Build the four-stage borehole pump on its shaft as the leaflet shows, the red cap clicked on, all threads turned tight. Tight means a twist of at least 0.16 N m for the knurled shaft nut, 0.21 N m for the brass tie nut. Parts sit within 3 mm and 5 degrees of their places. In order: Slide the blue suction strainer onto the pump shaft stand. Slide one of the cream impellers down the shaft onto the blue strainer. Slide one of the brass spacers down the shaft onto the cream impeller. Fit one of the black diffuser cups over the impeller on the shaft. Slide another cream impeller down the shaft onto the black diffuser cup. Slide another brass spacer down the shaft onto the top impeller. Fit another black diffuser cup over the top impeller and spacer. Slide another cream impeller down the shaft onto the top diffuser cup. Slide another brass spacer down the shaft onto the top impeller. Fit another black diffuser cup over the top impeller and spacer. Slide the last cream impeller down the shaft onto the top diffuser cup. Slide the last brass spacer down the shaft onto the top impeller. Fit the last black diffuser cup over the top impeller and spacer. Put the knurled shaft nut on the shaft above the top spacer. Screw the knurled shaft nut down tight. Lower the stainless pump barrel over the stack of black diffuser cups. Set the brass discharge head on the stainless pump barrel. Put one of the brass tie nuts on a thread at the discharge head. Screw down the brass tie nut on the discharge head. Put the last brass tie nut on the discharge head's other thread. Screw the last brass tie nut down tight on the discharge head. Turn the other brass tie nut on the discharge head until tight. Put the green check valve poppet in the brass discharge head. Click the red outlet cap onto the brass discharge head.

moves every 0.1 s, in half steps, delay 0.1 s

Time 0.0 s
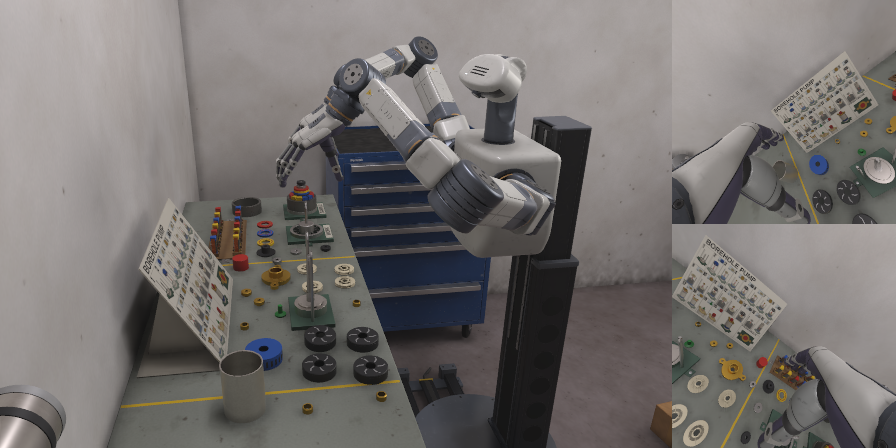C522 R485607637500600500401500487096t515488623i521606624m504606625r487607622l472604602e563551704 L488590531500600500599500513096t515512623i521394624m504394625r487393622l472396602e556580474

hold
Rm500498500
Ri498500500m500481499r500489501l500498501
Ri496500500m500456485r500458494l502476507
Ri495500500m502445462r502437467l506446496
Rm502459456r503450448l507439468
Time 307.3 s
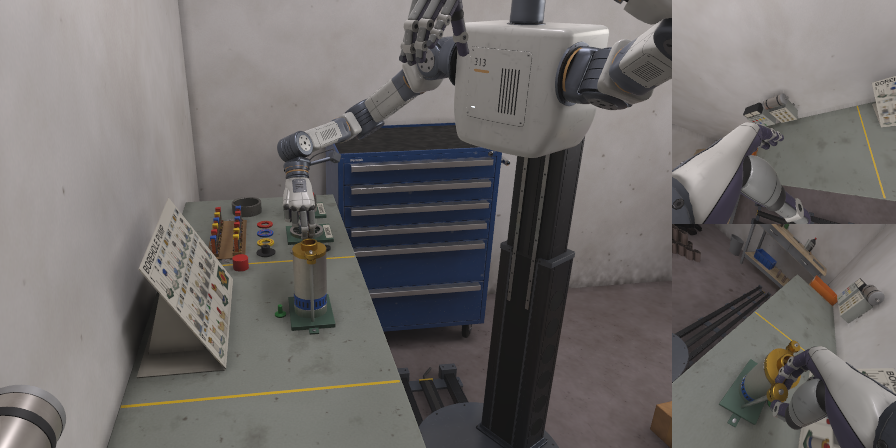C522 R482643581500600500494500400021t514528624i524563625m506564625r490540561l479540555e525593673 L539521466500600500579500561096t515512623i521394624m504394625r487393622l472396602e626511450

R500500500500618500500l500500498e603580482
R500500500500618500500r500501497l500501498
R498500499502622501500
R498500499502622501500e594600383
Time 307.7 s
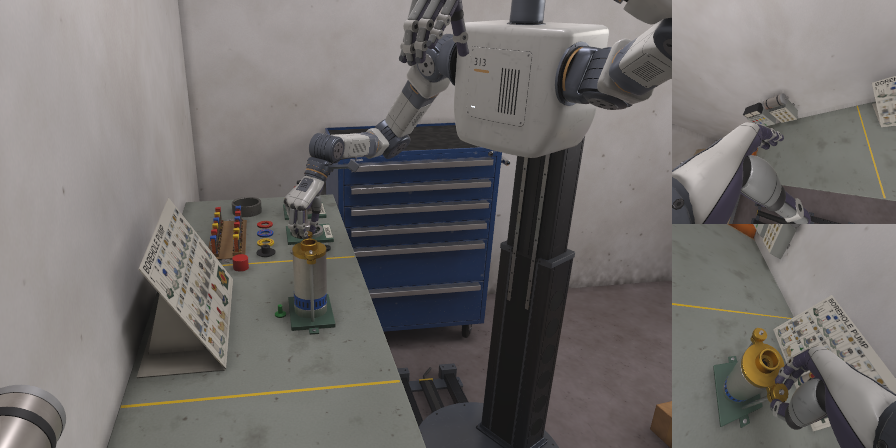C522 R482643581501600499423500436020t515528624i524563625m506564626r490541557l478541552e545610665 L539521466500600500579500561096t515512623i521394624m504394625r487393622l472396602e626511450

R498500499502624501500m500492497r500501499l500501499
R500500500502610501500
R500500500503588499500t501510498m500493498e527538392
R500500500503558499500t500505499i500498499m500497499e502518436
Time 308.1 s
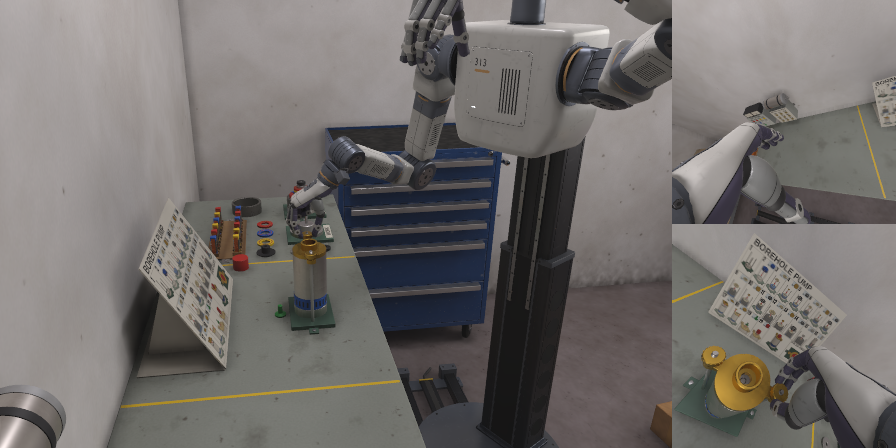C522 R482643581500600499400500506020t516528624i524563625m506563626r490542556l478542551e558623640 L539521466500600500579500561096t515512623i521394624m504394625r487393622l472396602e626511450

Rt500499500i500501500m499500500r500499500l500499501
Rt500498500i500503500m500502500
Rt500496500i500505500m500504500
Rt500494500i500508500m500508500r500499502l500500502
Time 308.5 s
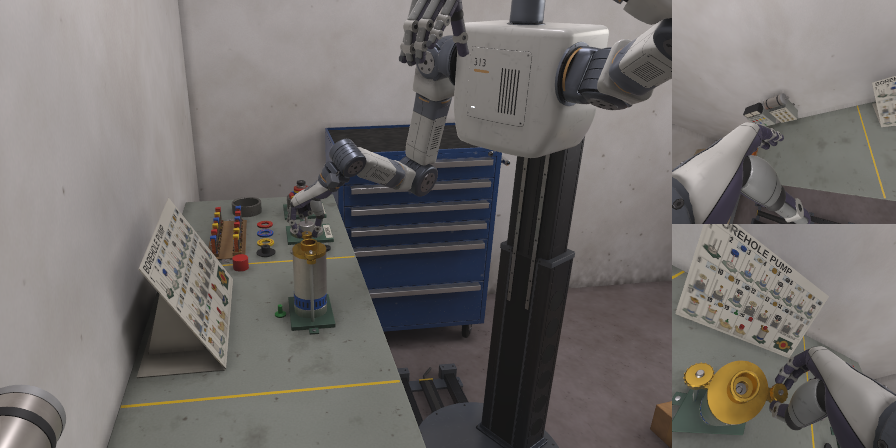C522 R482643581500600499401500517025t516525625i524566625m506566626r490541557l478541552e557624636 L539521466500600500579500561096t515512623i521394624m504394625r487393622l472396602e626511450

Rt500496500i500506501r500499504l501499504
Rt500499500i500503501m500504500l501499503
R500500500500494500500i500501500r500500506l501498503
R500500500500472500500l501499503
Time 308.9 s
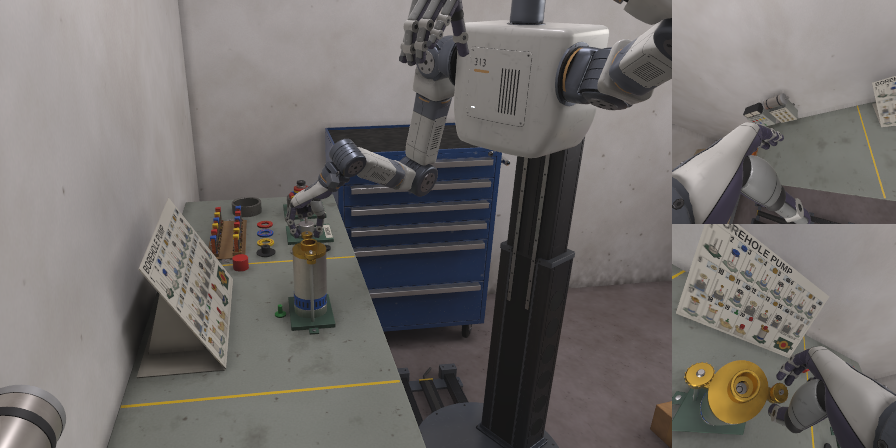C522 R482643581500600500401500516035t515522625i524571626m506572626r490540561l479539556e557624637 L539521466500600500579500561096t515512623i521394624m504394625r487393622l472396602e626511450

R500500500500444500500r500500504
R499500502500414500500l500500502
R499500502500394500500m500499499r500500502e445434633
R499500502497384501500l500500501
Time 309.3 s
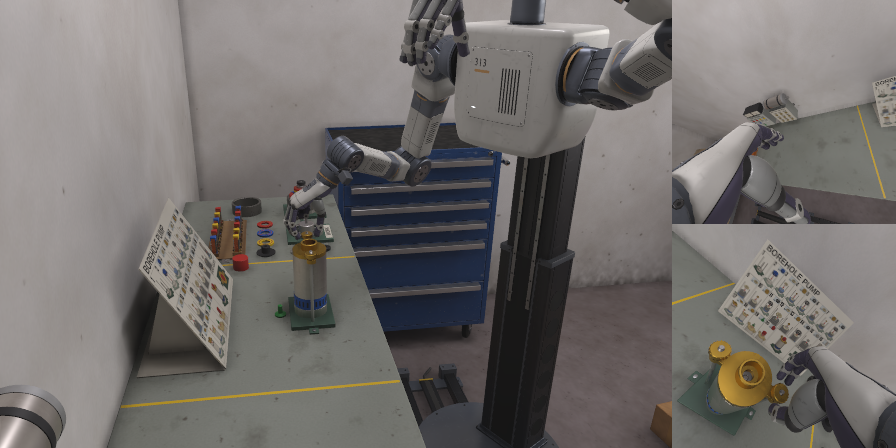C522 R482643581500600501407500463034t516522625i524572625m506572626r490540565l479539559e551617655 L539521466500600500579500561096t515512623i521394624m504394625r487393622l472396602e626511450

R500500500498382499500
R500500500498382499500e398390590
R500498500498382499500e395394556
R497498501498384499500e405418520
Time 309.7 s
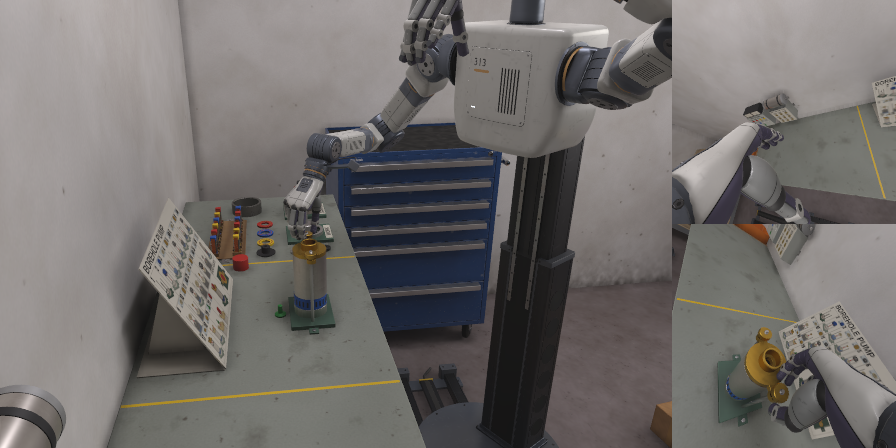C522 R482644581500600501463501407034t516522625i524572625m506571625r490540566l479539559e531596674 L539521466500600500579500561096t515512623i521394624m504394625r487393622l472396602e626511450

R496498500498384499500t499505500i500495500m500496500
R498500499498386499500e432486455
R500498500498386499500t500505500i500495500m500496500
R503500499499402497500t500505500i500495500m501497501
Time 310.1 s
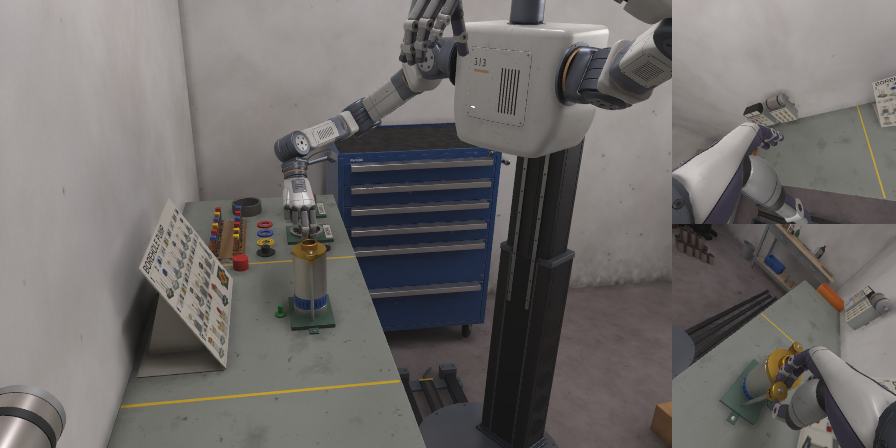C522 R481643581499600500540500408024t515527625i524567626m506565624r490540566l479539559e516590667 L539521466500600500579500561096t515512623i521394624m504394625r487393622l472396602e626511450

R503500499499424497500t500505500i500499500m501502501
R501500498500458500500t500501500i500499500m501500500
R501500498500490500500t500505498i499498499m500498499r500500499
R501500498500524500500t500510497i499495499m499496499r500500497l500501498
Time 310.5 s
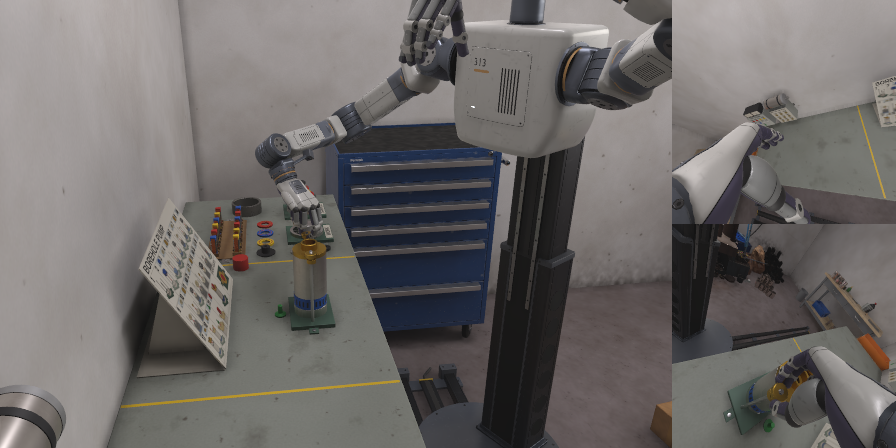C522 R482643581500600500569499427023t516527625i524565625m507566625r490540566l479539559e511591660 L539521466500600500579500561096t515512623i521394624m504394625r487393622l472396602e626511450

R500500500500550500500t500512496i499495498m499495498l501500497
R500500500500580500500t500512497r500500497l501501497
R500500500500604500500t501508498i500497499m500497499r500500497l501501498
R501500498500614500500t501509498l500500498e568508556
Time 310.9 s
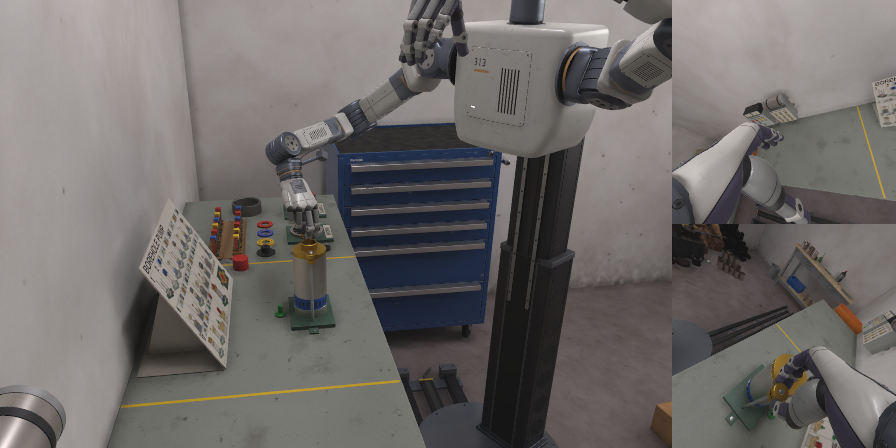C522 R482643581500600500524500403020t515529624i524564625m506565625r491540562l479540556e519589670 L539521466500600500579500561096t515512623i521394624m504394625r487393622l472396602e626511450

R499500497500614500500i499496499m500496499r499500497l500500498e584542528
R499500497500614500500t502510497i499495499m500495498l500500498e594568502
R499500497500614500500t502512497r500500497l500501498
R498500499502616501500r500501497l500501498e600600440
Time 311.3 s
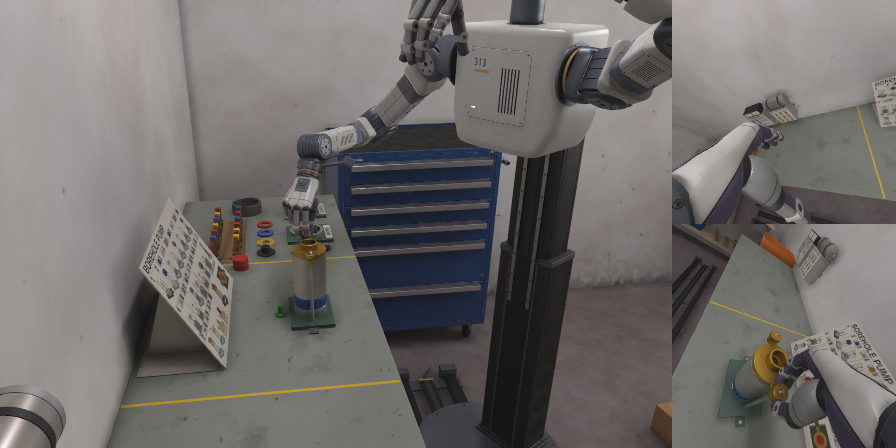C522 R482643581501600499449500414020t515529624i524563625m506565625r490540559l479540553e536600672 L539521466500600500579500561096t515512623i521394624m504394625r487393622l472396602e626511450

R498500499502618501500l500501498
R498500499502620501500
R498500499502620501500r500501499l500501499
R498500499503604499500
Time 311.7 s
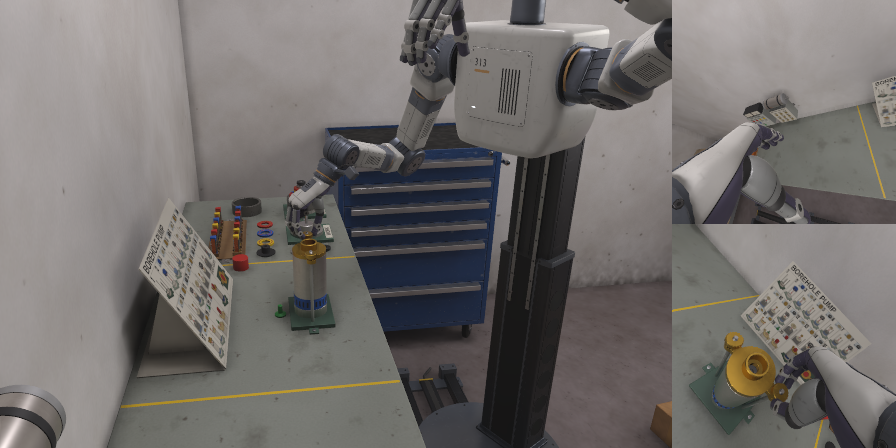C522 R482643581500600499402500479020t516529624i524563625m506565625r490541557l478541551e554619651 L539521466500600500579500561096t515512623i521394624m504394625r487393622l472396602e626511450

R498500499503582499500t501510498i499496499m500496499
R498500499503548499500t500504499i500498499m500498499
Rt500499500i500501500m500501500r500499500l500499500
Rt501498500i500503500m500503500
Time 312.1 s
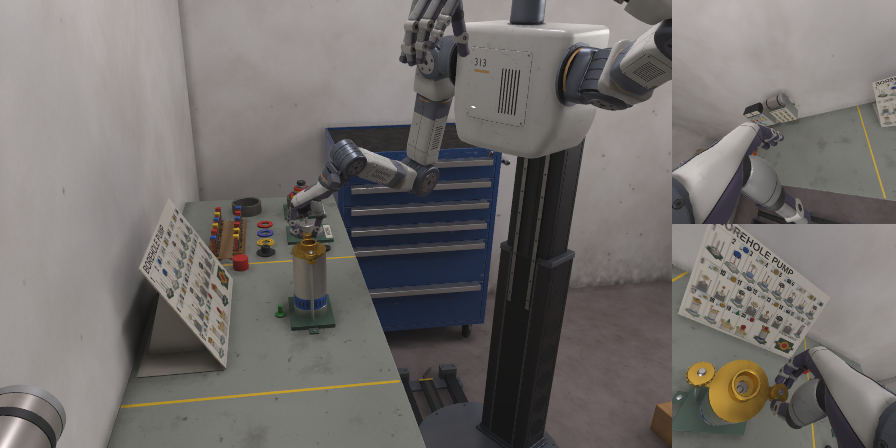C522 R482643581500600499401500517022t515527624i524563625m506565625r490542557l478542551e558624636 L539521466500600500579500561096t515512623i521394624m504394625r487393622l472396602e626511450

Rt501496500i500506500m500505500
Rt500495499i500507500m500505500r500499502l501499502
Rt500496500r500499506l501499505
hold
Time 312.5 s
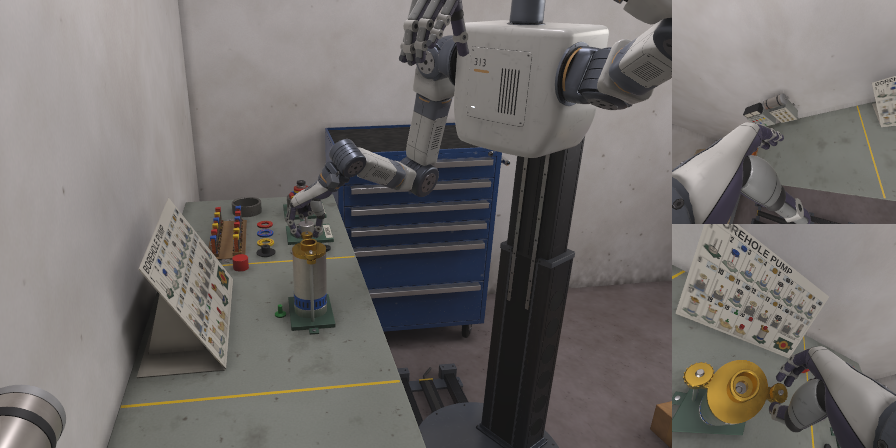C522 R481643581500600500401500517033t515523624i524570625m506570625r490540559l479540553e558624636 L539521466500600500579500561096t515512623i521394624m504394625r487393622l472396602e626511450

R502500501500492500500
R502500501500470500500t500501500r500500502l500500502
R499500502500442500500m500501501r500500502e478476580
R499500502500414500500r500500502l500500502
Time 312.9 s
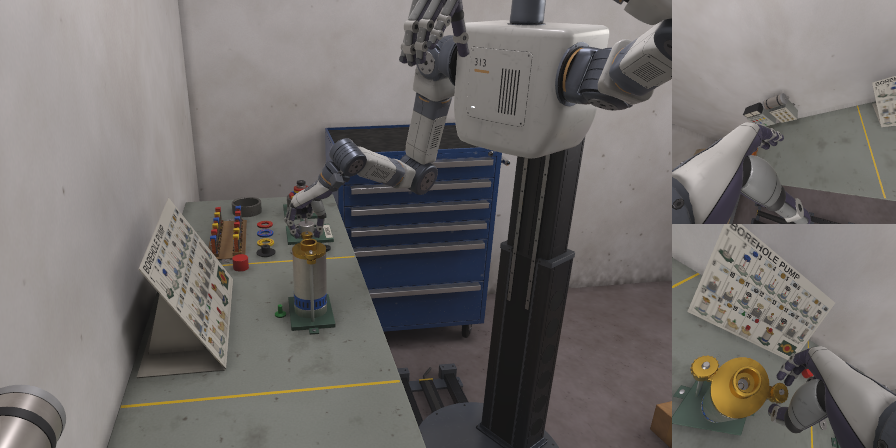C522 R482643581500600500400500497034t516522624i524571625m506571625r490540563l478540557e556622643 L539521466500600500579500561096t515512623i521394624m504394625r487393622l472396602e626511450

R499500502500394500500r500500502
R500500500498388499500l500500502
R500500500498386499500
R500500500498386499500r500501501
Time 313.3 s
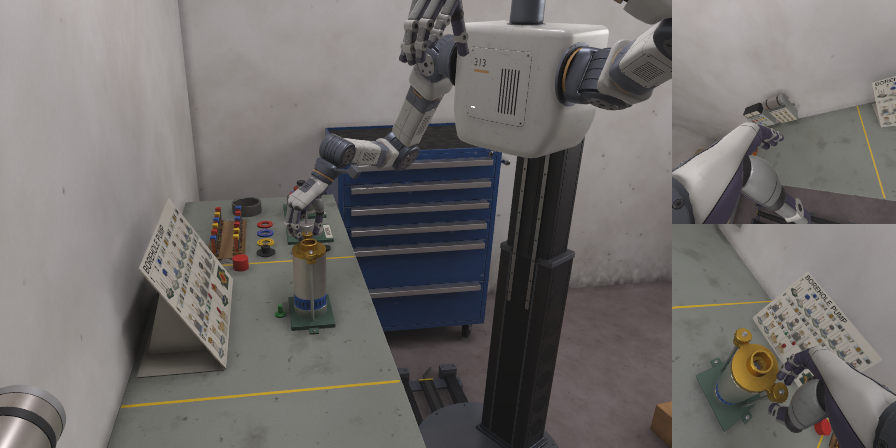C522 R482644581500600501429501430034t516523624i524571625m506572626r490540565l478540559e542607667 L539521466500600500579500561096t515512623i521394624m504394625r487393622l472396602e626511450

R500498500498386499500l501499501e398396560
R498498499496388498500
R497498501496390498500t499505500i500496500m500494499e421452487
R497500501498390499500m500494500
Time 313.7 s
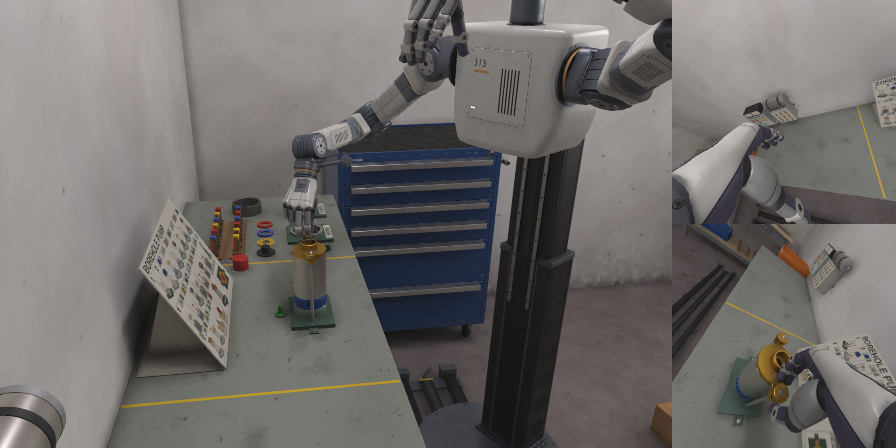C522 R482643581500600500499500400032t515524624i524570625m506570626r490540566l479539560e523590673 L539521466500600500579500561096t515512623i521394624m504394625r487393622l472396602e626511450

R499498497498394499500m500495500
R501500498498410499500t500504500i500496500m500496500
R503500499500438500500t500504500m500502500
R502502501500468500500t500499500i500496500
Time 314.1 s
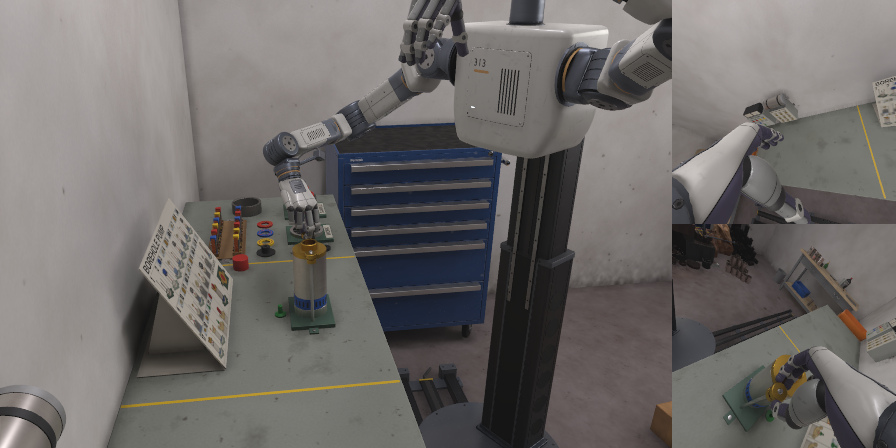C522 R481643581500600499557499418022t515528625i524566625m506564625r490540566l479539560e514591663 L539521466500600500579500561096t515512623i521394624m504394625r487393622l472396602e626511450

R502500501500500500500t500502499i499500500m500499500
R502500501501530498500t501507498i499499499m500495499r500500498l500501498
R500500500502558501500t501509498r500500497l500500497
R500502500502586501500t501505499i500499500m500497499
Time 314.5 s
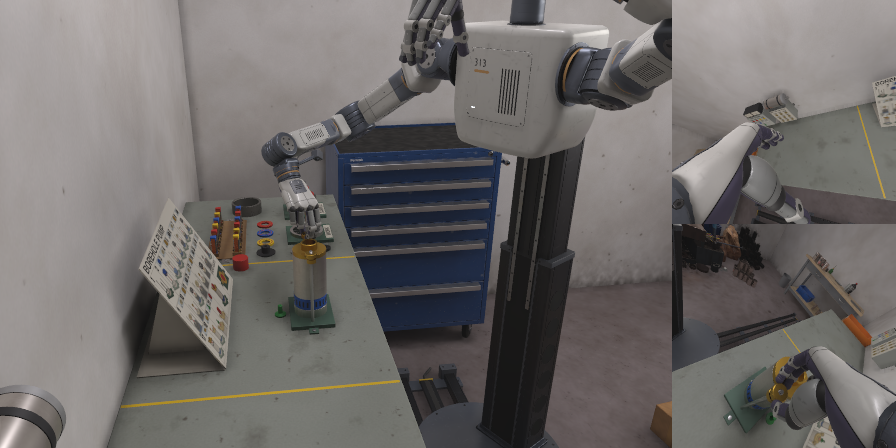C522 R482643581500600500543500410021t514528624i523565625m506564625r491540565l479539558e516590666 L539521466500600500579500561096t515512623i521394624m504394625r487393622l472396602e626511450

R500502500500604500500t502506499i500498500m500497499r500500497l500500497e556494558
R503502499498608499500t502506499i500497500r499500497e571522538
R503500499500608500500t503508498i499497499m500496498l501501498e589560509
R503500499500610500500t503509498i499497499r500500497l501501498e602586479
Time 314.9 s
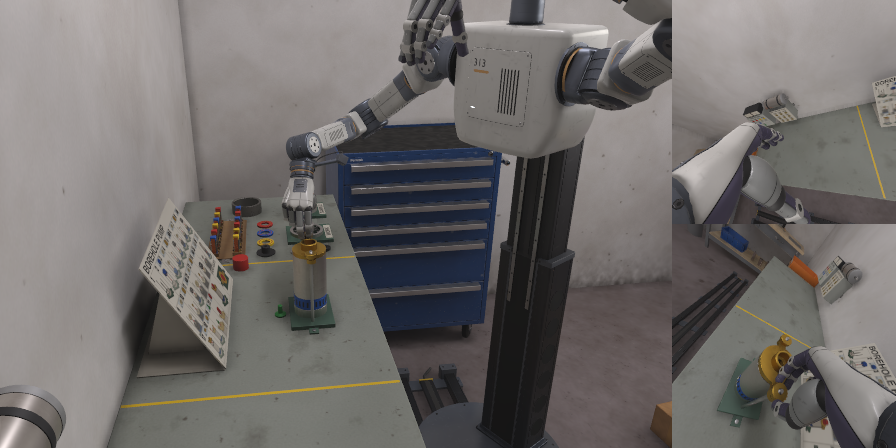C522 R481643581501600500473500404020t513529624i524565625m506563625r490540561l479540555e529594674 L539521466500600500579500561096t515512623i521394624m504394625r487393622l472396602e626511450

R503500499500614500500t504510497i499496499m500495498l500501498
R501500498499616502500r500501497l500500498
R501500498502616501500t504510498l500500498
R501500498502616501500r500501498l500501498
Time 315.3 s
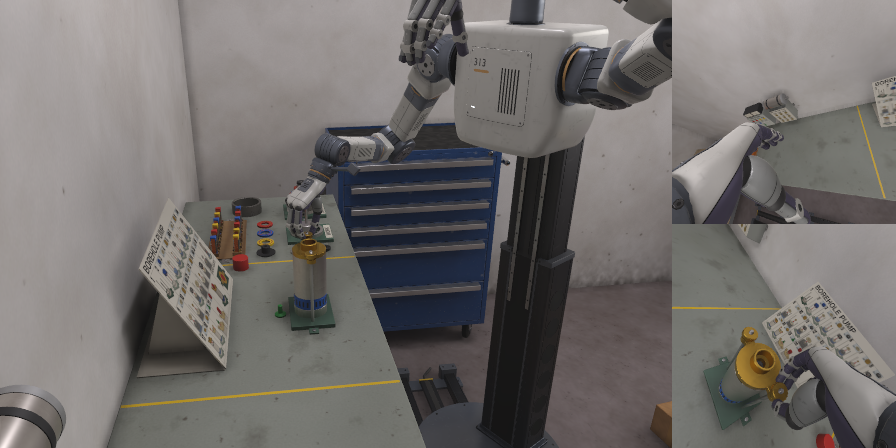C522 R482644581501600499413500451020t514529624i523565625m507563625r490541558l479540553e548613661 L539521466500600500579500561096t515512623i521394624m504394625r487393622l472396602e626511450

R500500496502610501500
R500498496502590501500
R500498496502566501500t502507498i500497499m500497499
R499500497500534500500t501502500i500499500m500499500
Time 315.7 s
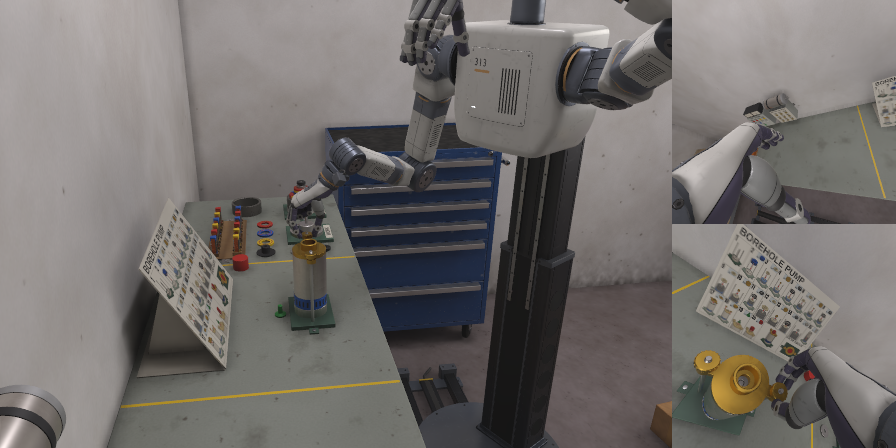C522 R482643581500600499401500512020t514529624i523565625m507563625r490541557l478541551e557624638 L539521466500600500579500561096t515512623i521394624m504394625r487393622l472396602e626511450

Rt500499500i500502500m500502500
Rt501497500i500504500m500504500
Rt501495500i500506500m500507500r500500501l500499501
Rt502494500i500504500m500506500r500499504l500500503
